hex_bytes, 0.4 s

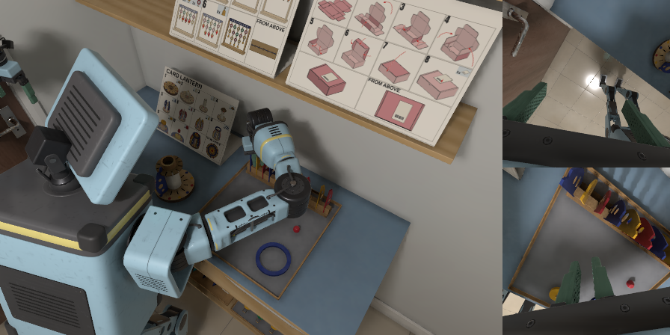R 28 960 842, -1 100 1, 98 1 19, 18. L -747 694 889, -1 100 0, 97 1 -26, 110. Base. Camera 1157, 0 76 65, 100 0 0

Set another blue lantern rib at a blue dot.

77ABB2811807802DDDD70800800800800800800000800800800
